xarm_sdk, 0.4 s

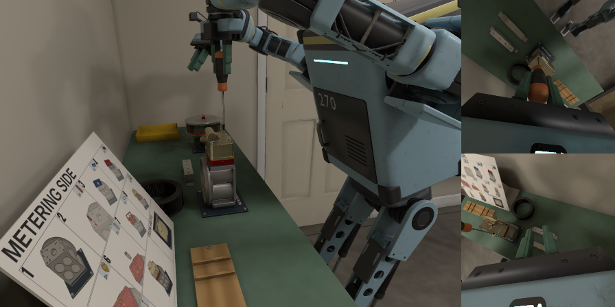R 466 -281 1213, 54 35 -76, 54 -84 0, 20. L 411 -69 1217, 0 -1 -100, -52 85 -1, 29. Base. Camera 556 734 1276, -19 -92 -35, -98 21 -3
right.set_servo_cartesian([466.1, -281.4, 1213.1, -180.0, -40.1, 32.6])
right.set_gripper_position(151)
left.set_servo_cartesian([411.1, -69.0, 1216.8, -179.5, -0.2, -148.5])
left.set_gripper_position(223)
base.move(0.0, 0.0, 0.0)

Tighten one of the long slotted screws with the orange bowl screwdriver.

right.set_servo_cartesian([466.2, -281.7, 1212.5, -179.9, -40.1, 32.5])
left.set_servo_cartesian([412.9, -70.7, 1217.7, -179.9, -0.4, -93.3])
left.set_gripper_position(86)
base.move(0.1, 0.0, 0.0)
